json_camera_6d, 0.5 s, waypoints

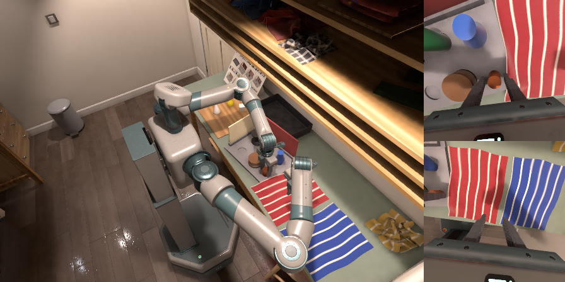R 382 265 1222, 11 65 75, 44 65 -63, 49. L 307 171 1496, 11 65 75, 43 64 -63, 54. Base. Camera 1318, -11 -65 -75
{"right": {"position": [0.382, 0.265, 1.222], "rotation": [0.893, -0.397, 0.213, 0.437, 0.645, -0.627], "gripper": 0.049}, "left": {"position": [0.307, 0.171, 1.496], "rotation": [0.894, -0.397, 0.211, 0.434, 0.644, -0.630], "gripper": 0.054}, "base": [0.000, 0.000, 0.000]}

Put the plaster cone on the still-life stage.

{"right": {"position": [0.382, 0.265, 1.222], "rotation": [0.892, -0.399, 0.212, 0.437, 0.644, -0.628], "gripper": 0.049}, "left": {"position": [0.304, 0.151, 1.473], "rotation": [0.893, -0.397, 0.210, 0.434, 0.644, -0.630], "gripper": 0.054}, "base": [0.000, 0.000, 0.000]}
